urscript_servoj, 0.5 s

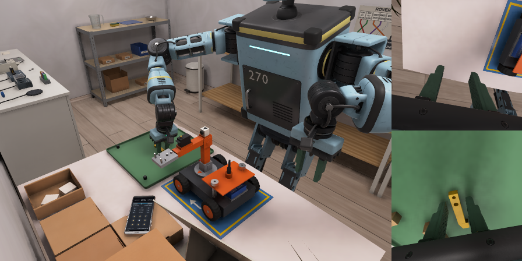R joints 95 43 -119 102 -109 71 -19, 415 -291 821, -2 -24 -97, 100 -8 0, 30. L joints 104 72 -88 125 92 -93 51, 362 336 1049, 0 0 -100, -2 -100 0, 42. Torso joints 496. Base. Camera 945 579 1517, -55 -66 -51, -76 65 -2
servoj([1.6636, 0.7567, -2.0725, 1.7785, -1.9087, 1.2429, -0.3346]) # right
rq_move(185) # right
servoj([1.8120, 1.2631, -1.5318, 2.1803, 1.6056, -1.6184, 0.8981]) # left
rq_move(157) # left
set_torso([0.496])
set_base([0.000, 0.000, 0.0000])

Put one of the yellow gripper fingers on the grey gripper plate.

servoj([1.6742, 0.7619, -2.0714, 1.7947, -1.9132, 1.2540, -0.3245]) # right
rq_move(254) # right
set_base([0.000, 0.000, 0.0004])
